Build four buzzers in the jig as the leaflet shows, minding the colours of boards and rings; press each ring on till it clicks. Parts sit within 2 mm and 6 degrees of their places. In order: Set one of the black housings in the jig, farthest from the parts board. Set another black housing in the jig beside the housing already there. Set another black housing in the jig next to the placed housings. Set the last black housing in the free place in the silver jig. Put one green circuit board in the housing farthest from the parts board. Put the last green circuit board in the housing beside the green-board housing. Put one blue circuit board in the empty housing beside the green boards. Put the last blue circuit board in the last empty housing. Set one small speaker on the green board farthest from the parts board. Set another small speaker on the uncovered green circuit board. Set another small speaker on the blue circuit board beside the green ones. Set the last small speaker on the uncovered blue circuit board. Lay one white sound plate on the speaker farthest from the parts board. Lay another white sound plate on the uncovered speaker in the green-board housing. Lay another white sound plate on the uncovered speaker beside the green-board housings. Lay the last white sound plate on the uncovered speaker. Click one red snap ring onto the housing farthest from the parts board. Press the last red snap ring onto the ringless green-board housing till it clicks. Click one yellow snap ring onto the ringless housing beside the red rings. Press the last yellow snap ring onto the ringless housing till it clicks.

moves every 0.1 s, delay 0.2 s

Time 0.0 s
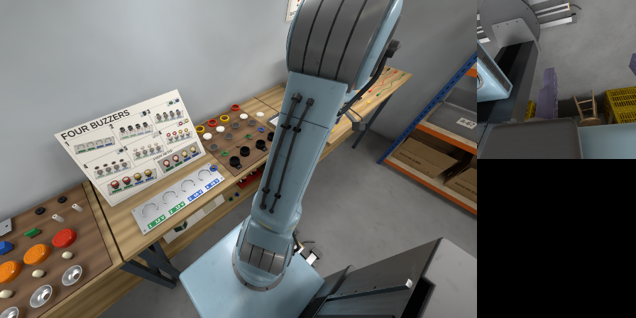C550 R570607371500600501576499565072e527519313

hold
B500495500
B500482500
B500467500
B500459500
B500460500
B501469500
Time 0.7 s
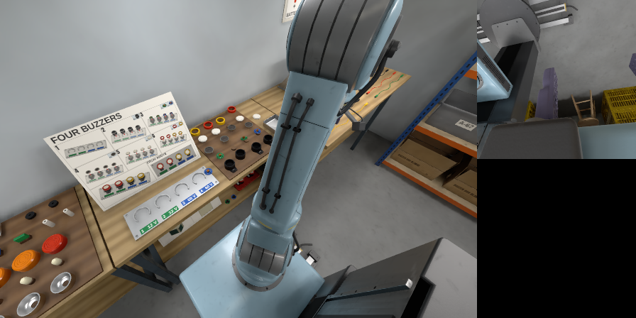C550 R570607371500600501576499565072e525519311

B501486500
hold
hold
hold
hold
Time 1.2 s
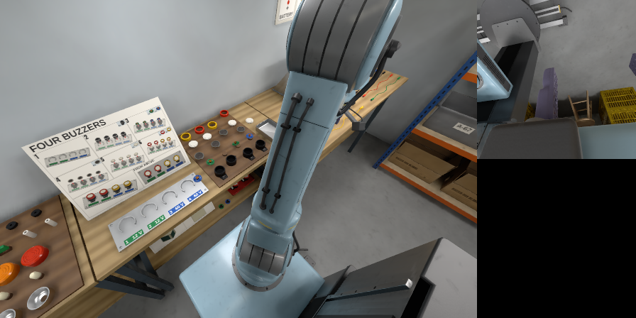C550 R570607371500600501576499565072e527519313

hold
hold
R489505499500500500482
R476510498
R461516498
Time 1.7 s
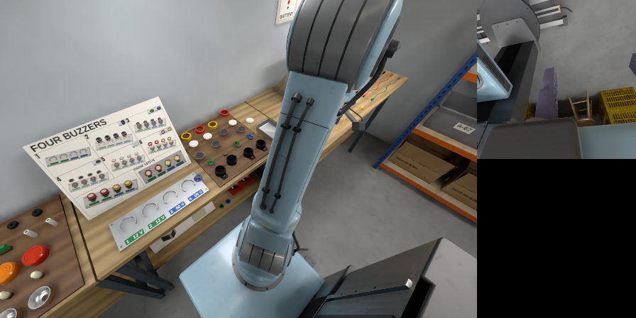C550 R567609371500600501576499565066e526519312

R450521497
R443523496
R442524496
R441524496
R441524496
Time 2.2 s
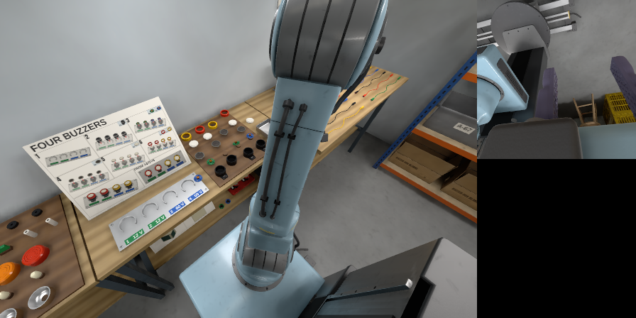C550 R542619369500600501576499565054e520517309

R442524496
R443525497
R442525497
R441525496
R442524496499500500500
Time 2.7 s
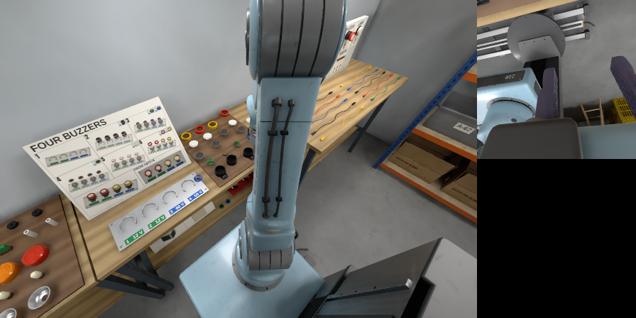C550 R506635367500600501576499565054e511519315

R442524496
R444525497
R450526496
R465524497
R481520499
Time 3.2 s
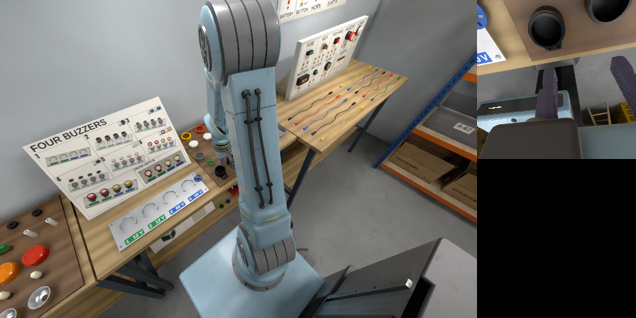C550 R479647365500600500576500565054e495526327

R494511500
R498504500
R500500500
hold
hold
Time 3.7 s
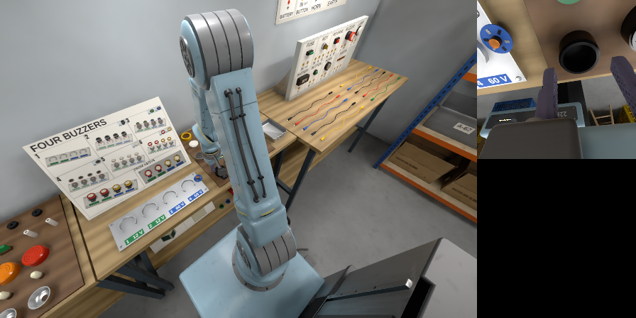C550 R474653365500600500576500565054e490529331

R501507500
R502515500
R501518500
R500515500
R501508501
R502503501
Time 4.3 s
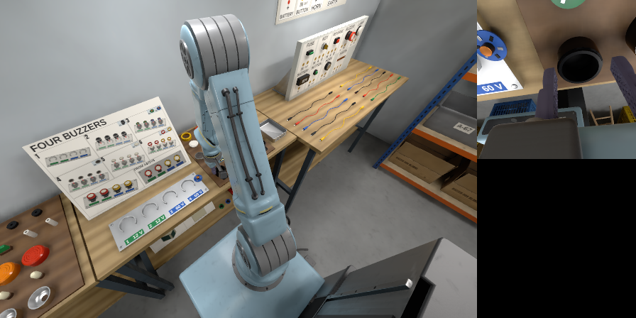C550 R474658365500600500576500565054e488533337

hold
hold
R500500500501500500488
hold
hold
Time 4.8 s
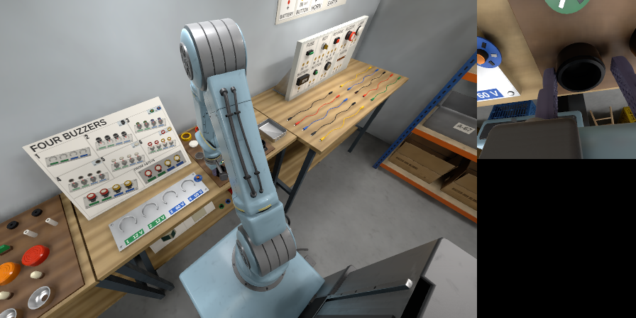C550 R475660365500600501576500565047e487533337

R500500500499500500492
hold
hold
R500500500500500500504
hold
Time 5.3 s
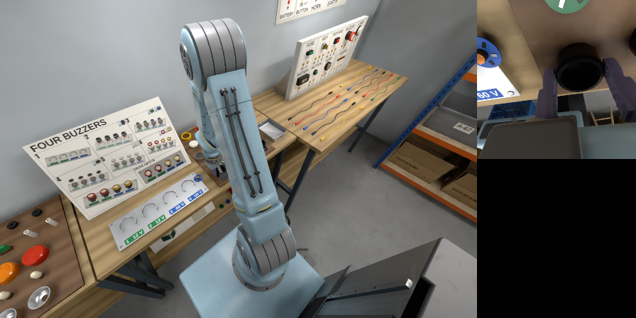C550 R475660365500600500576500565045e488533337

hold
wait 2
R499489499
R494479496
R480480486
R465488475
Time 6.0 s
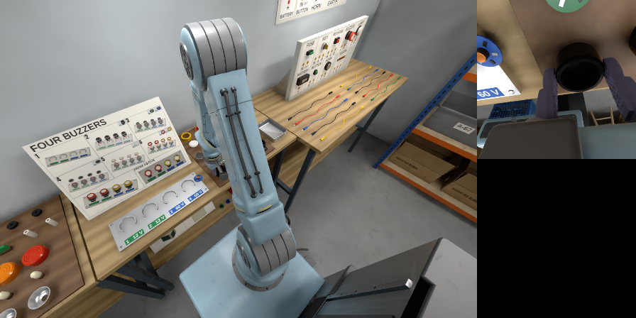C550 R474657365500600500576500565046e489530333

R455493467
R451496464500499500500
R449498463
R449498463500500500500
R449498463
